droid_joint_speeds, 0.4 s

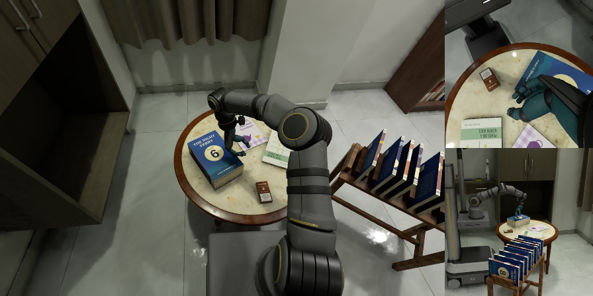R joints 14 61 49 75 -49 89 -67, 474 49 605, -3 -78 -62, -43 57 -70, 19, tips 13 24 105, 20 55 106, 6 55 106. Torso joints 272. Base. Camera 14 155 1235, 60 -3 -80, -5 -100 0

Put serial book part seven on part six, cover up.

[0.69, 0.07, 0.23, -0.05, 0.37, -0.06, -0.34, 0.77, 0.000, 0.000, 0.000, 0.000, 0.000, 0.000, 0.000, 0.000, 0.000, 0.000, 0.000, 0.000, 0.000]
